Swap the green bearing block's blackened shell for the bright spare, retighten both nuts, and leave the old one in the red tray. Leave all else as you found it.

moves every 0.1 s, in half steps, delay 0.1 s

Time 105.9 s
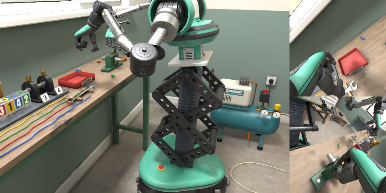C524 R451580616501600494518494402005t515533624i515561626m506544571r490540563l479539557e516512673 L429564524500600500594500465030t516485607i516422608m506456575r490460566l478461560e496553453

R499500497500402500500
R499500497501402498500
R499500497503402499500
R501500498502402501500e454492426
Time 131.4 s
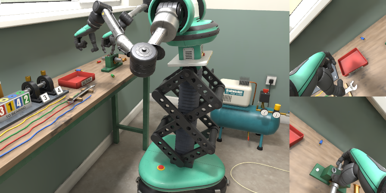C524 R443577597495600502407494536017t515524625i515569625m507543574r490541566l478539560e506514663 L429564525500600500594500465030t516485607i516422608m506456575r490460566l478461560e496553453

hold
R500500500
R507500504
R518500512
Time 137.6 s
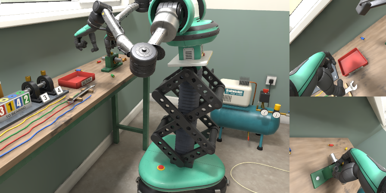C524 R444581597498600506471494595005t515533625i515563626m507543574r490540566l479539560e493512640 L429564524500600500594500465030t516485607i516422608m506456575r490460566l478461560e496553453

R500500500500494500500i501493498m500500497r500500497l500500497
R500500500500464500500
R502500501500434500500t501504499m500500497r500500497l500500497
R502498501500418500500m500500497l500501498
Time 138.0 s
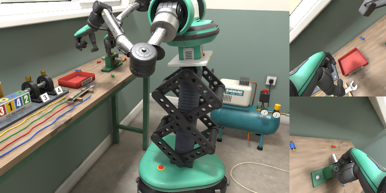C524 R443581597497600506455493589004t514533624i515562625m507543571r490540563l479539557e494511642 L429564524500600500594500465030t516485607i516422608m506456575r490460566l478461560e496553453

R502500501500414500500r500501498
R502500501498414499500
R502500501499414497500
R499500502500414500500
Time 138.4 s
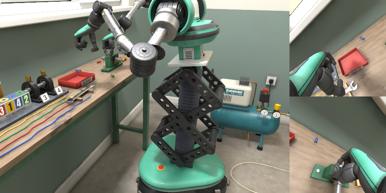C524 R444581597495600503411494545004t515533624i515561625m507543569r490541561l478540555e501505655 L429564524500600500594500465030t516485607i516422608m506456575r490460566l478461560e496553453

R499500502500416500500
R502500501498416499500
R500500500498420499500
R499500502497448501500
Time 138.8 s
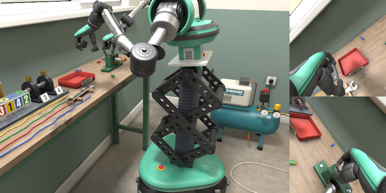C524 R444581597494600500401494485004t515533624i515561625m507543569r490541561l478540555e512504667 L429564524500600500594500465030t516485607i516422608m506456575r490460566l478461560e496553453

hold
hold
hold
R500494500
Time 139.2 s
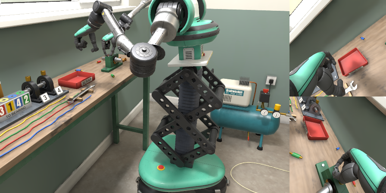C524 R444581597494600498405494470004t515533624i515561625m507543569r490541561l478540555e515504671 L429564524500600500594500465030t516485607i516422608m506456575r490460566l478461560e496553453

R500490500
R500486500
R501486498
R500486500
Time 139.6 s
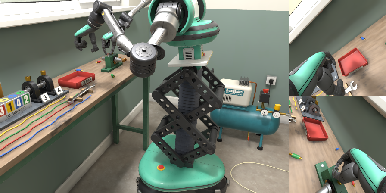C524 R444579597494600498405494470004t515533624i515561625m507543569r490541561l478540555e516503671 L429564524500600500594500465030t516485607i516422608m506456575r490460566l478461560e496553453

R500488500
R500492500
hold
hold
